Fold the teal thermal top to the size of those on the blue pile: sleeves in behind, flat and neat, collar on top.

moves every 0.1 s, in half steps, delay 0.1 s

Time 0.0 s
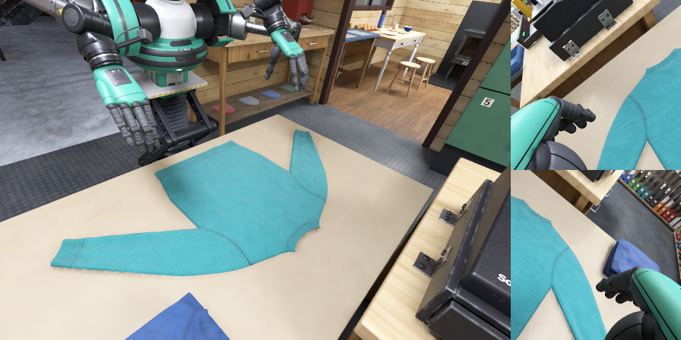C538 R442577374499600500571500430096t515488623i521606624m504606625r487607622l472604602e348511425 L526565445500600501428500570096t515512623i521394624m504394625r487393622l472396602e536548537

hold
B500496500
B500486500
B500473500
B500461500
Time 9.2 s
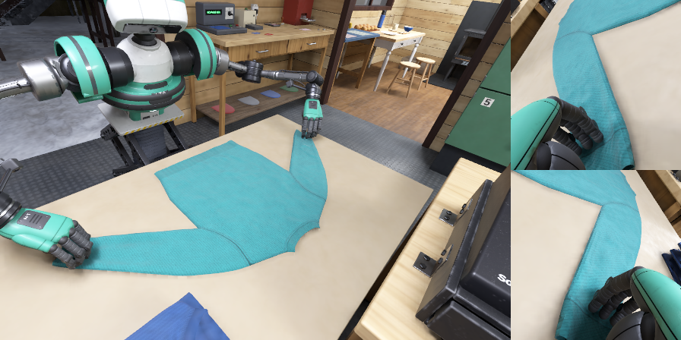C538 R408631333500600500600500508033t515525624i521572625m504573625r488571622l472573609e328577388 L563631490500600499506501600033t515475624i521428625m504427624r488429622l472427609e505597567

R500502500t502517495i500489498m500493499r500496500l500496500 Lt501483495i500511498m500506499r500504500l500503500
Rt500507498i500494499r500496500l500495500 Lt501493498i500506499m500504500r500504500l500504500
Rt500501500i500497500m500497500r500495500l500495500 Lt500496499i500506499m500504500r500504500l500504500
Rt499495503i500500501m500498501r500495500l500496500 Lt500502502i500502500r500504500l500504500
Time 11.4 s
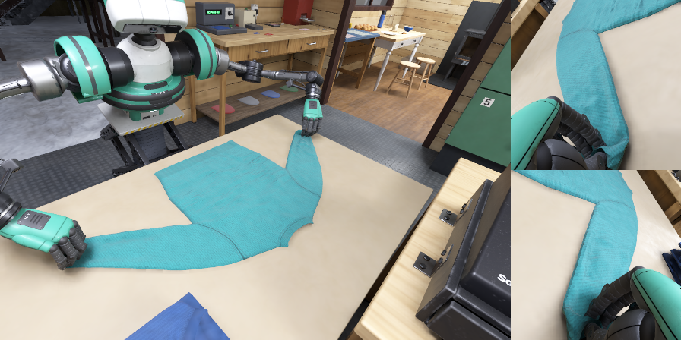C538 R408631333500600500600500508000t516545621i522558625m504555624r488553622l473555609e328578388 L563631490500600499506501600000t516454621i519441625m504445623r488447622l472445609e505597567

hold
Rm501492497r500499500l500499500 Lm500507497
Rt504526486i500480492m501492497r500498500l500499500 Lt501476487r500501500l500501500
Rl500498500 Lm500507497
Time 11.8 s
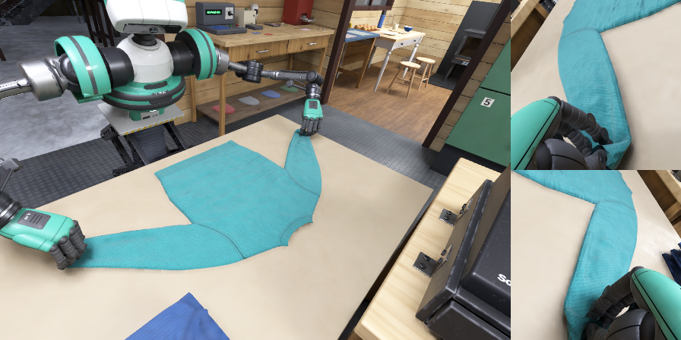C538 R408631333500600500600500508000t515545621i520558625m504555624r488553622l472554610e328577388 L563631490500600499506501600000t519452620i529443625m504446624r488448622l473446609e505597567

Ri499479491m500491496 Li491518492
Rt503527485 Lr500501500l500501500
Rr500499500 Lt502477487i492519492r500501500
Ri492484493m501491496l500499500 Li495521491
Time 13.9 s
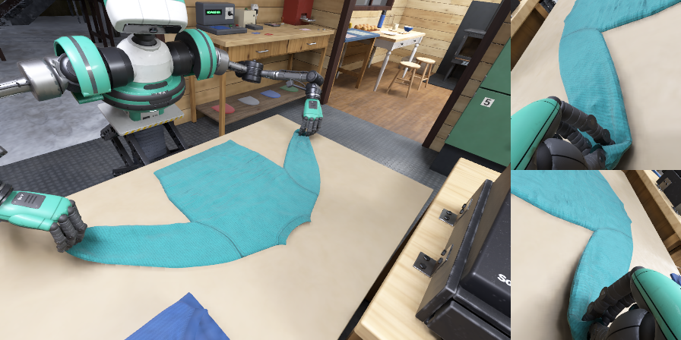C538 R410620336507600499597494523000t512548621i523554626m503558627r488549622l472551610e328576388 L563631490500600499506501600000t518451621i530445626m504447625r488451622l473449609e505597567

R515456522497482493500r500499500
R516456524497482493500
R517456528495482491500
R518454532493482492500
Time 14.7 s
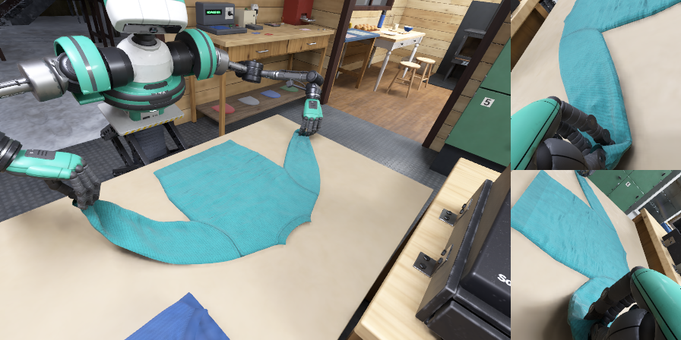C538 R418602347519598495587486548000t510549620i520555626m503559627r488549622l472551610e329576387 L563631490500600499506501600000t518451621i530445626m504447625r488451622l473449609e505597567

R530462546488480492500
R534466549486480492500
R534468551487480494500e512510493
R535470553485480495500e521508488
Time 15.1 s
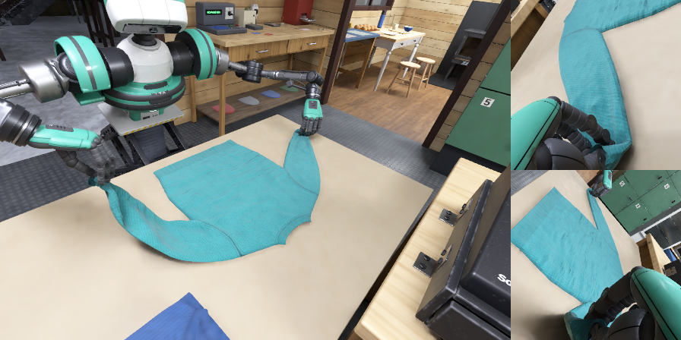C538 R424594356525596490578487561000t510549620i520555626m503559627r488549622l472551610e331578386 L563631490500600499506501600000t518451621i530445626m504447625r488451622l473449609e505597567

R536474555483480496500
R537482559484478497500
R539484558482478498500
R542488559482480498500
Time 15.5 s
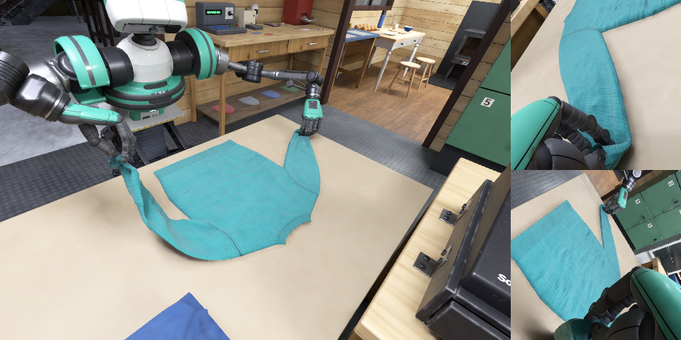C538 R432589367529594483568492573000t510549620i520555626m503559627r488549622l472551610e335580383 L563631490500600499506501600000t518451621i530445626m504447625r488451622l473449609e505597567

R540492562480480499500
R540496562480480499500
R540500560479480501500
R540506560479482501500
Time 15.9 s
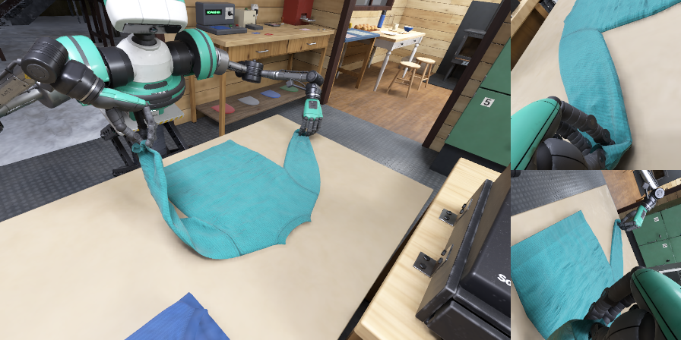C538 R440587379533591475556503583000t510549620i520555626m503559627r488549622l472551610e345585379 L563631490500600499506501600000t518451621i530445626m504447625r488451622l473449609e505597567

R540510560480482503500
R539516558481482505500
R534516549483484506500
R520510529489490504500
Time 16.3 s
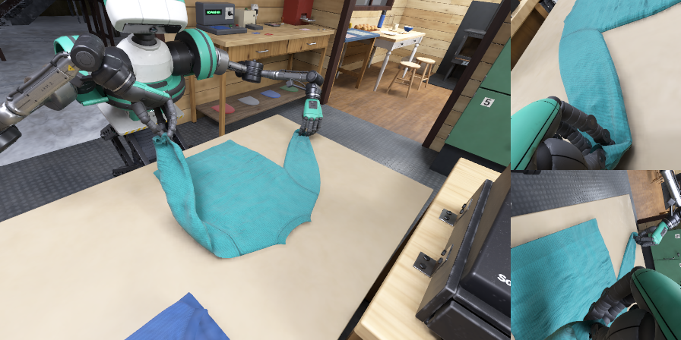C538 R449589391534588466545517588000t510549620i520555626m503559627r488549622l472551610e357587376 L563631490500600499506501600000t518451621i530445626m504447625r488451622l473449609e505597567

R508502510
R503500501500500500500 L500506500502500499500
hold
R500500500 Lt502475486
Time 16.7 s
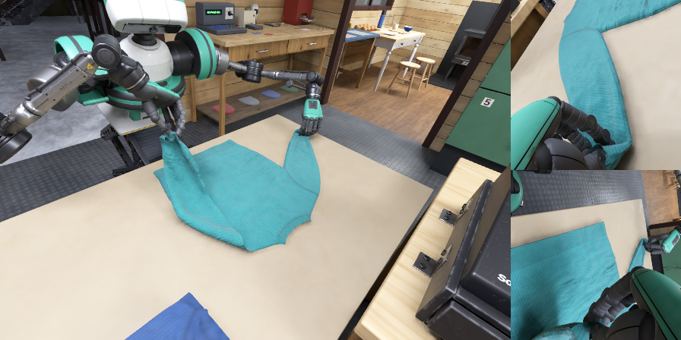C538 R451590394534586463541522589000t510549620i520555626m503559627r488549622l472551610e362588375 L563631490500600499506501600000t518451621i530445626m504447625r488451622l473449609e505596567

hold
hold
hold
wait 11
R516510520494494507500
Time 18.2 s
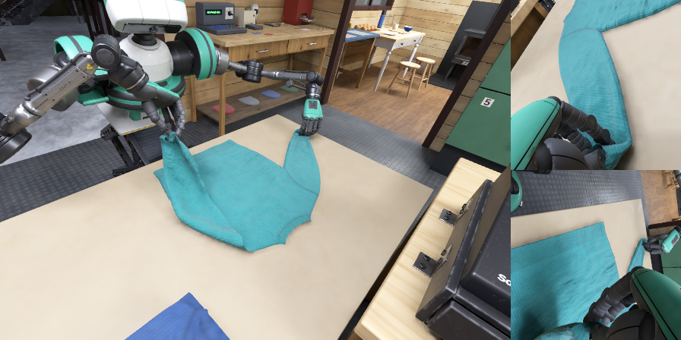C538 R451590394534587463541522589000t510549620i520555626m503559627r488549622l472551610e362588375 L563631490500600500506500600000t518451621i530445626m504446625r488451622l473449609e505596567

R530522540490486512500
R536530550487484516500 L501508502
R533532547487484516500
R531532544489484515500
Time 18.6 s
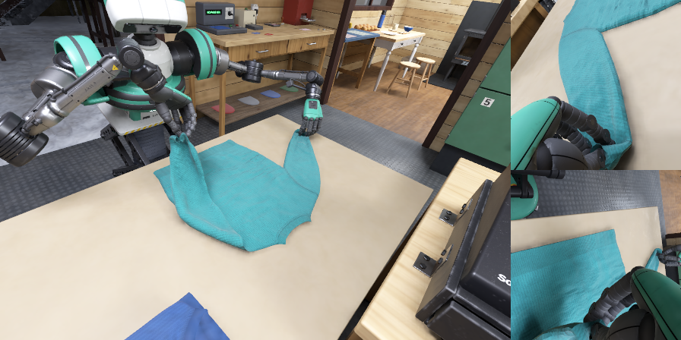C538 R457595402530587460531531590000t509549620i520555626m503559628r488549622l472551610e371588375 L563631490500600499506501600000t518451621i530445626m504446625r488451622l473449609e505596567

R531536542489484517500
R528538539489484517500
R524540536490484514500
R523540532492486514500
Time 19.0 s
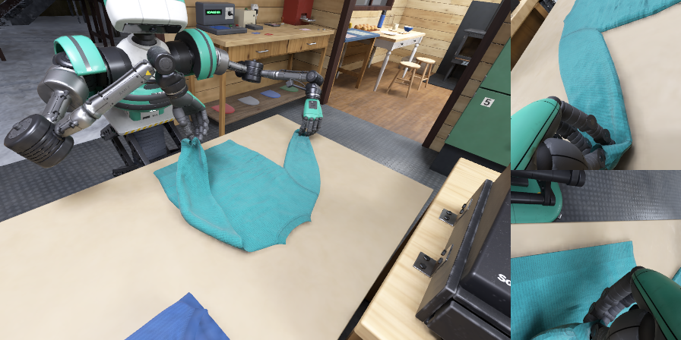C538 R462602410524587457516541590000t509549620i520555626m503559628r488549622l472551610e385589376 L563631490500600499506501600000t518451621i530445626m504446625r488451622l473449609e505596567

R521540528492486514500
R521540526493486515500
R517540523495486515500e535500513
R515540522494488513500e526490507
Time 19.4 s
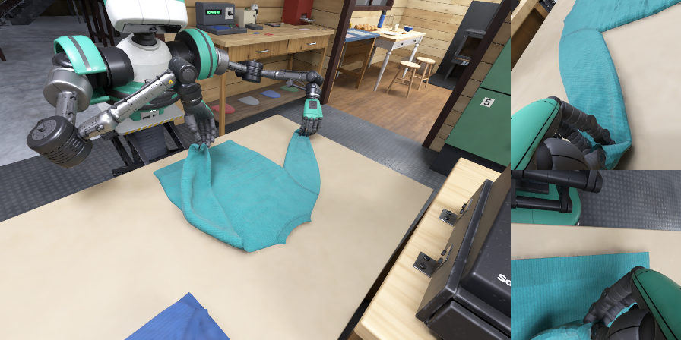C538 R466611416520587454502546589000t509549620i520555626m503559628r488549622l472551610e394590379 L563631490500600499506501600000t518451621i530445626m504446625r488451622l473449609e505596567

R513538518494488513500e523482504
R512538515494488513500e524490506
R511536513496488512500
R509534512498490511500
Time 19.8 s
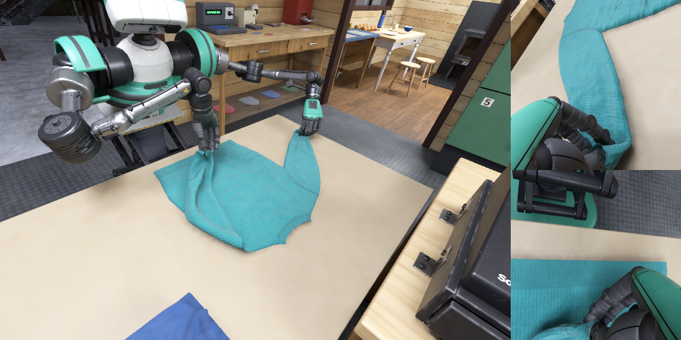C538 R469619419515586452490549586000t509549620i520555626m503559628r488549622l472551610e400588380 L563631490500600499506501600000t518451621i530445626m504446625r488451622l473449609e505596567

R508532510497490510500
R507530506497492510500
R505526507497492510500
R503516503
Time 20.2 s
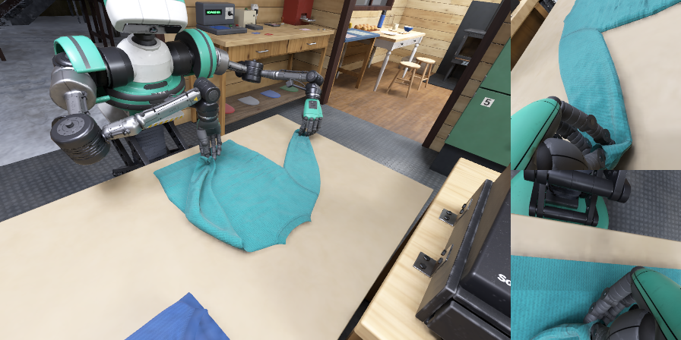C538 R470626421512587452481550585000t509549620i520555626m503559628r488549622l472551610e404590383 L563631490500600499506501600000t518451621i530445626m504446625r488451622l473449609e505596567

hold
hold
hold
R497500503
R494500507
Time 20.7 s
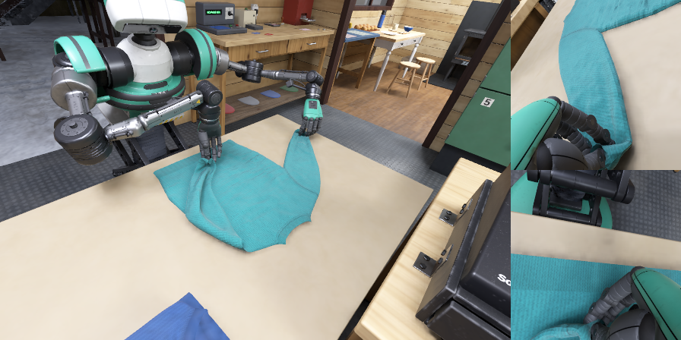C538 R470627421512587451479550584000t509549620i520555626m503559628r488549622l472551610e405590384 L563631490500600499506501600000t518451621i530445626m504446625r488451622l473449609e505596567

R490500508
R488500509
R488502509e494494496
R490502508e496488495
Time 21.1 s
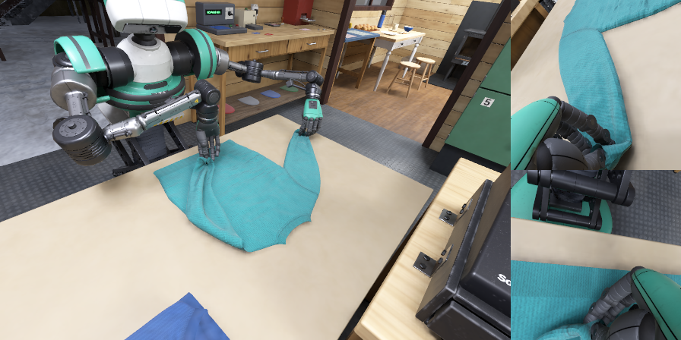C538 R468627423512587451479550584000t509549620i520555626m503559628r488549622l472551610e404591383 L563631490500600499506501600000t518451621i530445626m504446625r488451622l473449609e505596567

Re497490497
hold
hold
hold
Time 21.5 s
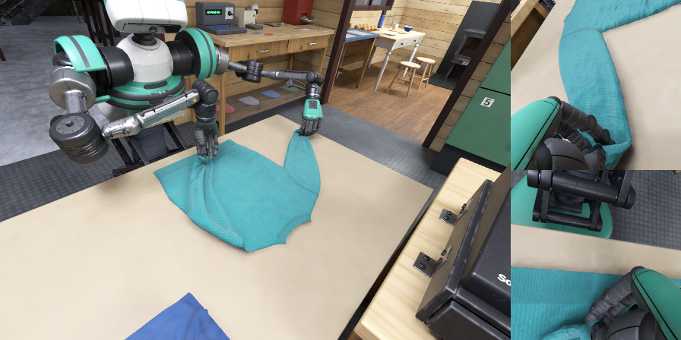C538 R467627424512587451479550584000t509549620i520555626m503559628r488549622l472551610e403589383 L563631490500600499506501600000t518451621i530445626m504446625r488451622l473449609e505596567

hold
R500498500
R501496502t509520490i499483492m502486493r500501500l500501500
R501494502t507503499i500494497m501495496r500507500l499507500
R501492502t506491503i501500499m501496497
R501492502t508482505i503507500m501502498r500509500l500511500
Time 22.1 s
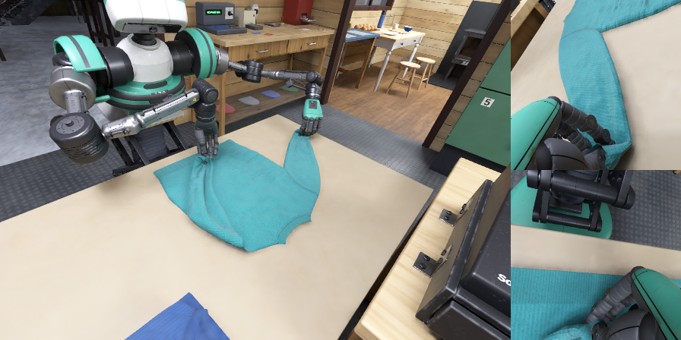C538 R467627424512587451479550584000t508549620i518556626m503560628r487551622l472552609e403589383 L563631490500600499506501600000t518451621i530445626m504446625r488451622l473449609e505596567

R500492504t508484505i501503500m501497497r500505500l501505500
R500492504t506483502i501509500m501505498r500508499l500507500
R500492504t501488500i500510500m500509500r500508499l500510500
R500492504t499487500i500515500m500514501r500514500l499514500
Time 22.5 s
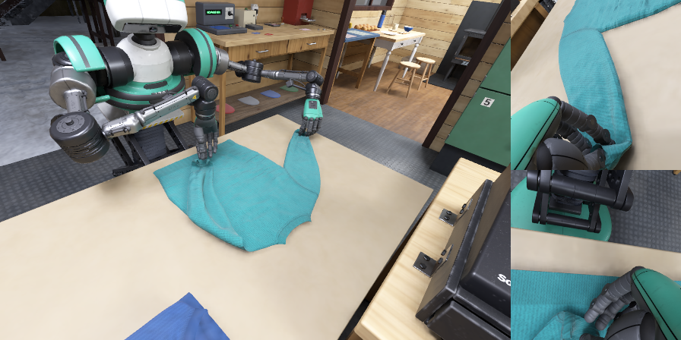C538 R467625424512587452479550584013t516532625i521560625m504560625r487559622l472562609e404588383 L563631490500600499506501600000t518451621i530445626m504446625r488451622l473449609e505596567

R500492504m500512501l500511500
R498490507r500510500l501508500e504488499
R497488510m500503500r500505500e503478497
R496480512e505470496
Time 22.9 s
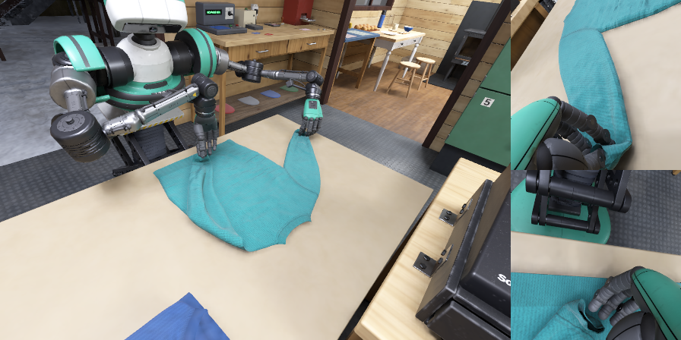C538 R466623425512587452479550584040t516519625i521575625m504574625r487573622l472576610e404587383 L563631490500600499506501600000t518451621i530445626m504446625r488451622l473449609e505596567

R495470515e506470498
R492458514e509472501
R491448510e504462499
R489444504e498450494
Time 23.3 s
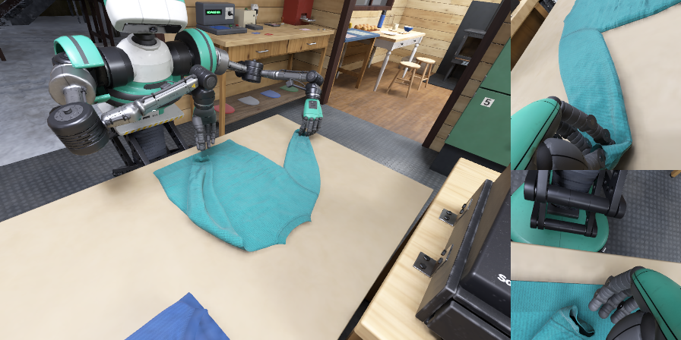C538 R465617428512587452479550584041t515519625i521575625m504575625r487576622l472578610e406581382 L563631490500600499506501600000t518451621i530445626m504446625r488451622l473449609e505596567

R489446498e496456495
R492466497e497476497
hold
hold
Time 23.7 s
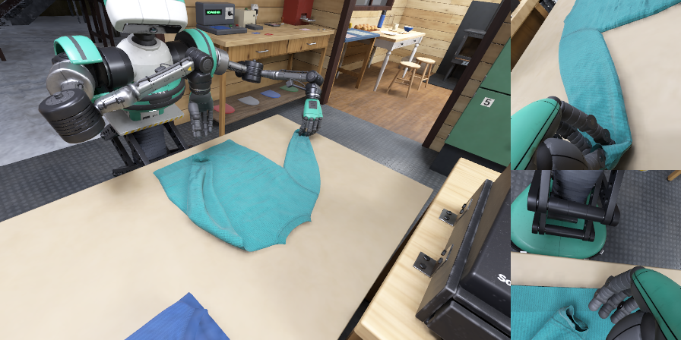C538 R463607428512587452479550584041t515519625i521575625m504575625r487576622l472578610e405573381 L563631490500600499506501600000t518451621i530445626m504446625r488451622l473449609e505597567

R502500499
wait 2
R493498492502506499500 L498496501500504500500
R484498485505512496500 L496484500498508501500
R476498477506518493500 L494474496496512500500
